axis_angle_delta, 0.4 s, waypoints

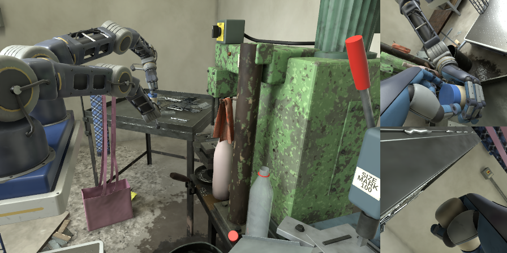R 621 580 713, 72 69 -4, -69 72 0, 4, tips 13 28 102, 18 50 103, 4 40 102, -11 44 100. L 598 559 770, 10 -2 -99, 6 100 -1, 23, tips 13 -17 104, 13 -67 105, 5 -38 53, -9 -36 46. Camera 411 -675 1066, 28 89 -35, 96 -29 1

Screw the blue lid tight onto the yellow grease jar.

right position: -0.3 -0.3 -0.1; rotation: 0.02 -0.06 1.00 1.2; gripper: 5.2; thumb: 0.0 -2.5 0.2; index: 0.0 3.1 0.2; middle: 0.0 3.4 0.3; ring: 0.0 3.5 0.1
left position: 0.5 0.1 -0.1; rotation: 0.04 0.89 0.46 12.1; gripper: 0.0; thumb: -0.7 -2.6 -0.9; index: 0.4 3.4 -1.1; middle: 0.0 0.0 0.0; ring: 0.0 0.0 0.0
